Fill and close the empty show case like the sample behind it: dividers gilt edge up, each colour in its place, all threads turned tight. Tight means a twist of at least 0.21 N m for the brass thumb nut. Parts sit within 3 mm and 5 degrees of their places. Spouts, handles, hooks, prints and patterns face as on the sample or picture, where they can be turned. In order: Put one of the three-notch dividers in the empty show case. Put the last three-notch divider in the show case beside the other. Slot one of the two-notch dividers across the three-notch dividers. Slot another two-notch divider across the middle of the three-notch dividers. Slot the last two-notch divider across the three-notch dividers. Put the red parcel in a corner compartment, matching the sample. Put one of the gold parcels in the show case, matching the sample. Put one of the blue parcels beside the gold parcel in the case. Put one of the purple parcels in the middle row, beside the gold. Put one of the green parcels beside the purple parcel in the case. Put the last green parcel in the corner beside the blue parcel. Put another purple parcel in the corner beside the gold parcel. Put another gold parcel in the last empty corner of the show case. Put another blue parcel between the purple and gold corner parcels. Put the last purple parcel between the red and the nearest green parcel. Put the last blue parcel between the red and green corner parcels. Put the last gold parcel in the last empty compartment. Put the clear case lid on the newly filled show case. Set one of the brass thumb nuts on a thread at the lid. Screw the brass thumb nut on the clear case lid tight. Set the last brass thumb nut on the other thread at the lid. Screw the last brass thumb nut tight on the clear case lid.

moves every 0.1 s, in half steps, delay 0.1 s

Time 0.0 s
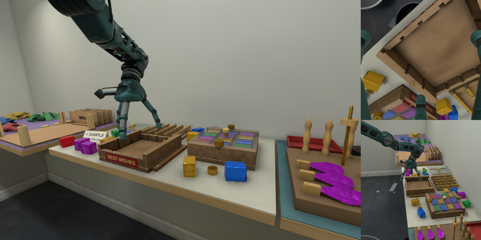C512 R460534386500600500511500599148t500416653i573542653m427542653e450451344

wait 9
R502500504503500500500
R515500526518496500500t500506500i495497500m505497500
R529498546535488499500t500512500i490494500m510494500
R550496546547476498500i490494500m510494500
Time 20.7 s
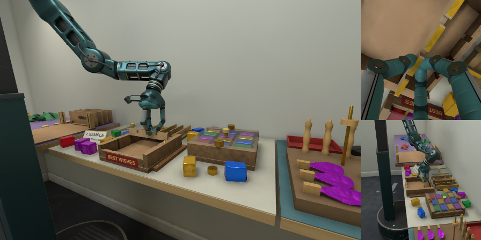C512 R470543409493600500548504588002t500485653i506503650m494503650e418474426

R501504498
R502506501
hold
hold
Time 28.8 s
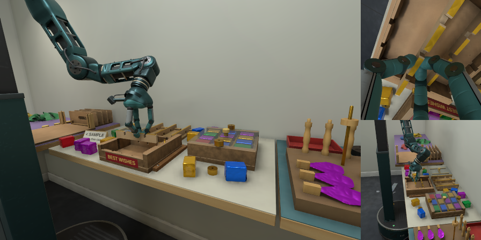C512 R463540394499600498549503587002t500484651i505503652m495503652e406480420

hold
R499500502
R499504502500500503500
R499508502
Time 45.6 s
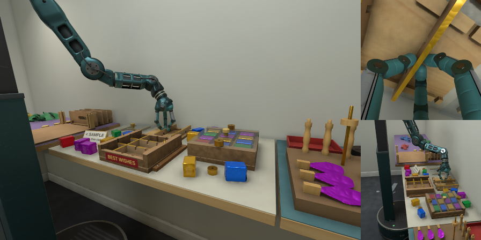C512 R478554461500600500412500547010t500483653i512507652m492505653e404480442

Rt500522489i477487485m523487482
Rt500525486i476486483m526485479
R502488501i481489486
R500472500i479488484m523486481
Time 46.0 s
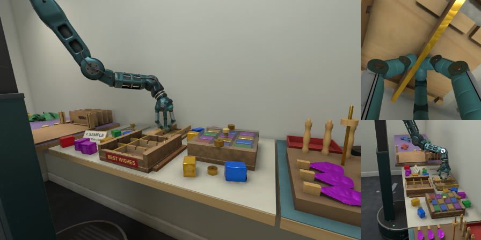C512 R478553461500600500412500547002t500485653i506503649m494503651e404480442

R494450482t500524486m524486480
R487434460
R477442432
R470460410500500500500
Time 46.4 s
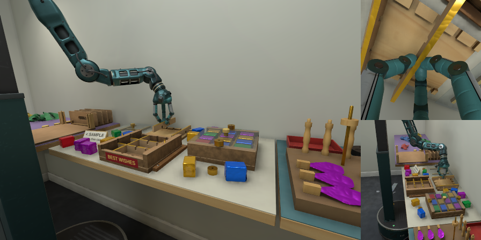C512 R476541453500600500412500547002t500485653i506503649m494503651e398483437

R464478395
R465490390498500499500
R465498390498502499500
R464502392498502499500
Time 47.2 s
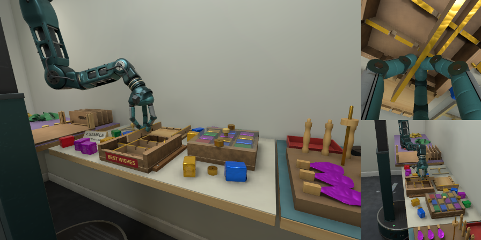C512 R461541408502600500412501547002t500485653i506503649m494503651e379488425

R489524470
hold
R500502500498500499500
hold
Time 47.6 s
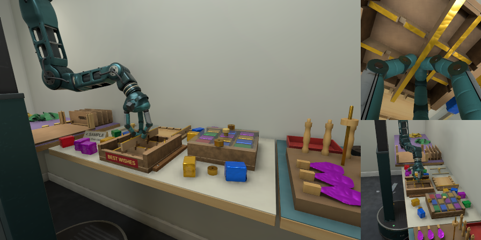C512 R460545404502600500412502547002t500485653i506503649m494503651e378488424

hold
hold
R500502500498502499500
R499508502
R499510502
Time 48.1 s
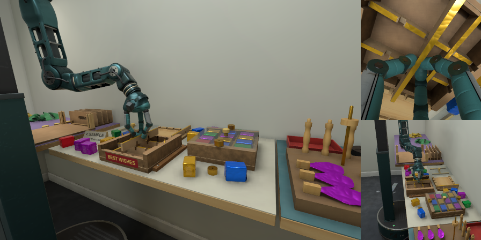C512 R459545404503600499412503548002t500485653i506503649m494503651e377488424

R500508500
R500506500498500499500
R500506500
R500508500
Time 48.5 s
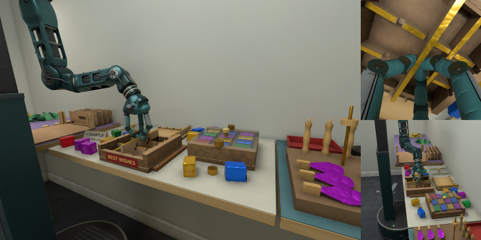C512 R459547404503600498412504548002t500485653i506503649m494503651e377488425

R500510500
R500510500
R500510500
R500510500
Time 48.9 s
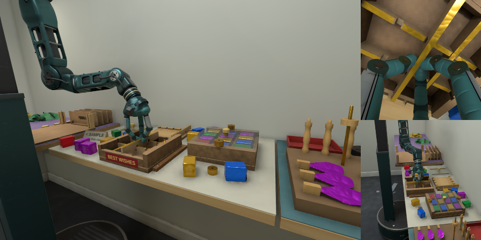C512 R459549404503600498412504548002t500485653i506503649m494503651e377488425

R500508500
R500506500
R500504500
R500504500
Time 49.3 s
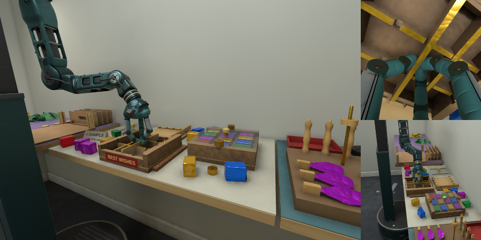C512 R459551404503600498412504548002t500485653i506503649m495503651e377488425

R500504500
R500504500
hold
hold
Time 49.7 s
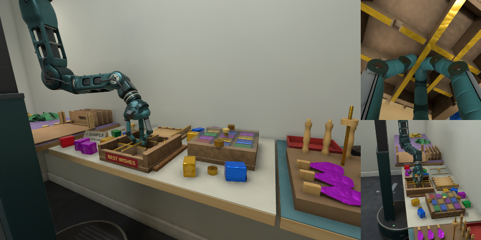C512 R459552404503600498412504548002t500485653i506503649m495503651e377488425

hold
R500504500
R500510500i480488484
Rt500518490i487492490m516490487
Rt500506496i500500498m501499496
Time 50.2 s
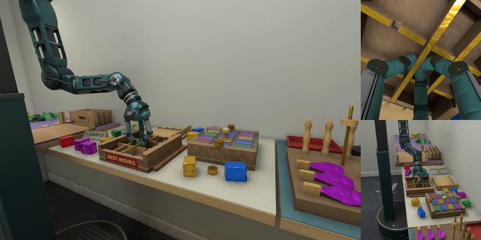C512 R460553404503600498412504548002t500485653i506503649m494503651e378488424

Rt500497499i510506503m490506501
Rt500496500i511506504m488507502
Ri511506504m488507503
Ri505503502m493504502
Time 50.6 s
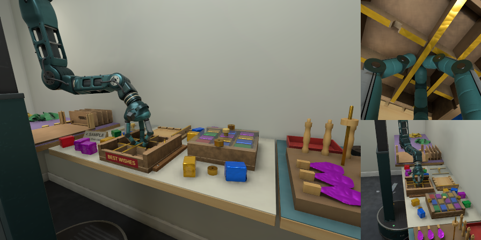C512 R460553404503600498412504548019t500481652i514508652m485509652e378488424

Ri504502501m497502501
R499500502
R499488502i504502501
R502476504m497502501
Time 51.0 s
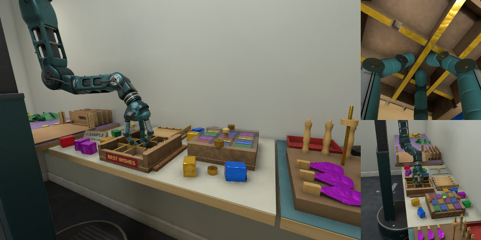C512 R459551404503600498412504548023t500480653i518510652m483510653e377488425

R520466523i501501501m499500501
R539464544t500498500i501501500m498501500
R556474564500500503500
R565486578502498504500
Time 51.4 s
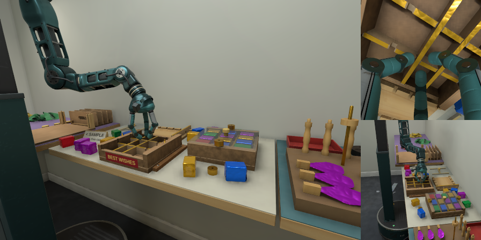C512 R468545414502600498412503548027t500479653i519511653m481511653e384488425

R570494584
R570496584
R568496583502498501500
R567498582
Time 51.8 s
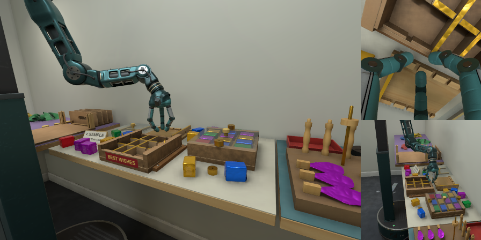C512 R483544433501600499412501547027t500478653i519511653m481511653e400483430

R568500580
R566500579503500500500
R556498567
R539498550502500501500
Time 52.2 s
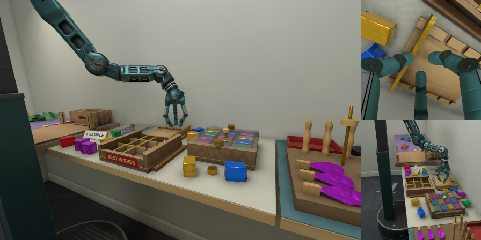C512 R496544447500600500412500547027t500478653i519511653m481511653e417473439

R519500527
hold
R498500499
hold
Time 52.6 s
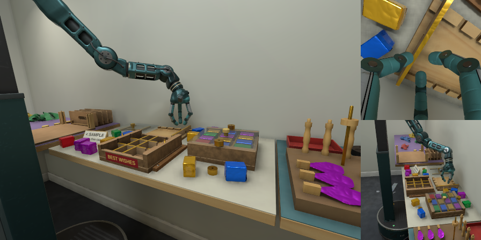C512 R498544450500600500412500547027t500478653i519511653m481511653e421470441

R500504500
R502522501
R502538501
R500538500
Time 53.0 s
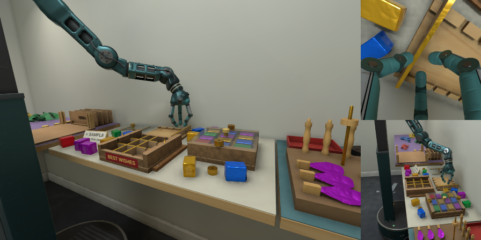C512 R498548450499600500412500547027t500478653i519511653m481511653e423468442

R500528500t500503500i497499500m503498500
R500522500t500503499i496498499m504498499
R500518500t500507497i491495496m509495496
R500510500t500501500i499499500m501499500
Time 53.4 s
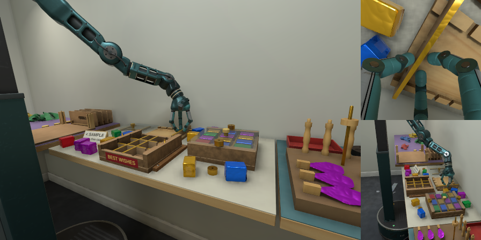C512 R498554450500600500412500547016t500483651i514508651m486508651e427464443

hold
hold
Rt500501501i499500501m501500501
R500500500500498500500t500505500i496498500m504498500
hold
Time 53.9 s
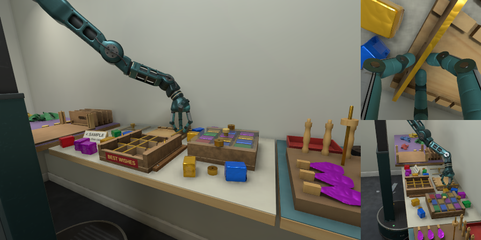C512 R498554450500600500412500547019t500482653i515509653m484509653e428463443

R500500500t500506500i496497500m505497500
Rt500501500i496497500m505497500
Rt500500499i495497500m500500499
Ri494497499m499500499
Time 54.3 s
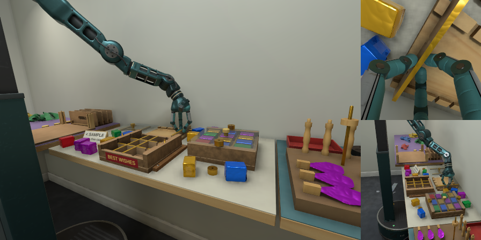C512 R498554450500600500411500546011t500484654i511506653m489507653e428463443

Ri494497499
Ri494496499
Rt500509496i489494493m510494495
Rt500518491i480489486m520489488
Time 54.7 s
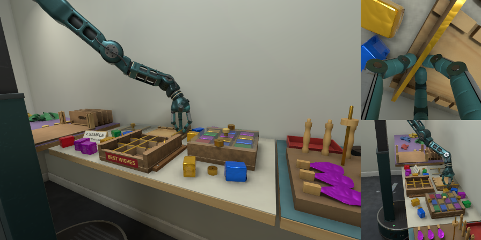C512 R498554450500600500411500546009t500483653i507504653m489506652e428464443

Rt500525486i474485478m526485481
R500498500t500524487i475486479
R500486500m521488484
R498470499
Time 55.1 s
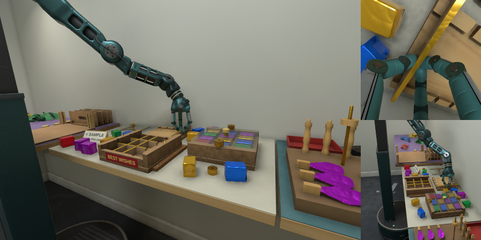C512 R498553450500600500411500546002t500485653i505503651m494503649e426465442

R492454485
R484444470
R471448448500502500500
R459458425498502499500
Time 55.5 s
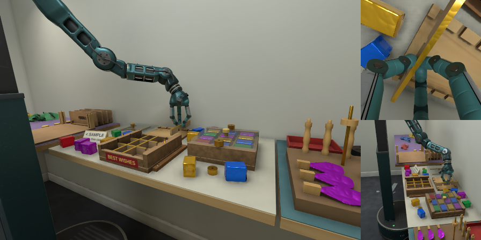C512 R496544446500600500411500546002t500485653i505503651m494503649e416474437

R451472407
R448484399
R448494399498502499500
R448500399
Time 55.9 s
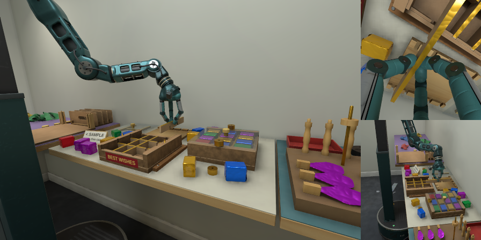C512 R484538423501600500412501547002t500485653i505503651m494503649e402482428

R446506400
R446512400498500499500
R456522414
R467530437
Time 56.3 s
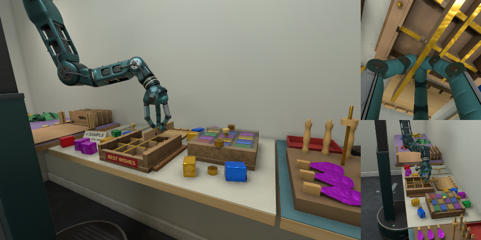C512 R474540405502600499412502548002t500485653i505503651m494503649e391486422

R481528465
R492514485
hold
hold
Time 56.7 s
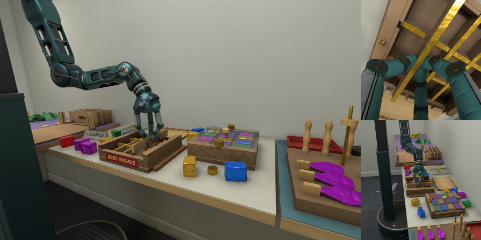C512 R470545398502600499412502547002t500485653i505503651m494503649e389486421

R499500502500502500500
R499504502500502497500
R497508500500502494500
R498510499
